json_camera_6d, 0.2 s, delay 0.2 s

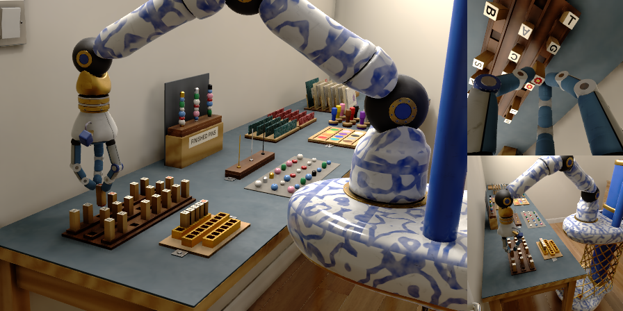R -277 54 1190, -4 96 28, -89 -16 43, 10, tips 0 -23 147, 7 4 146, -7 4 146. Base. Camera 482, 4 -96 -28
{"arm": {"position": [-0.277, 0.054, 1.190], "rotation": [-0.457, 0.230, -0.859, -0.889, -0.159, 0.430], "gripper": 0.010, "thumb": [0.000, -0.023, 0.147], "index": [0.007, 0.004, 0.146], "middle": [-0.007, 0.004, 0.146]}, "base": [0.000, 0.000, 0.000]}

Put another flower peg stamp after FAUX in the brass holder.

{"arm": {"position": [-0.205, 0.032, 1.145], "rotation": [-0.457, 0.229, -0.860, -0.888, -0.162, 0.429], "gripper": 0.000, "thumb": [0.000, -0.021, 0.146], "index": [0.005, 0.002, 0.145], "middle": [-0.006, 0.003, 0.145]}, "base": [0.000, 0.000, 0.000]}
